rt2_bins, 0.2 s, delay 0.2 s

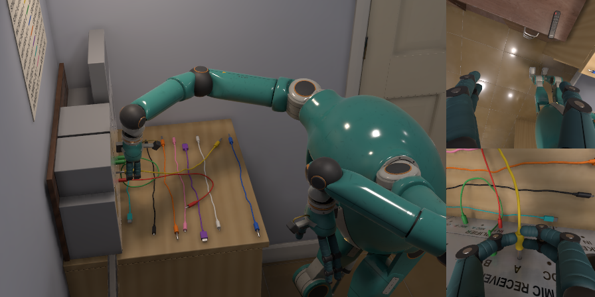R 614 -332 132, 4 -22 -98, 20 96 -20, 4, tips 0 -13 130, 12 7 131, -12 9 132. L 365 311 262, 0 0 -100, 0 -100 0, 126, tips 0 75 145, 12 -74 147, -12 -74 147. Base. Camera 980 1171 1305, -33 -74 -58, -91 42 -1

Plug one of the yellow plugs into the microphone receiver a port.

0 132 127 128 128 128 128 255 128 128 128 128 128 128 128 128 128 128 128 128 128 128 128 0 128 128 128 128 128 128 128 128 128 128 128 128
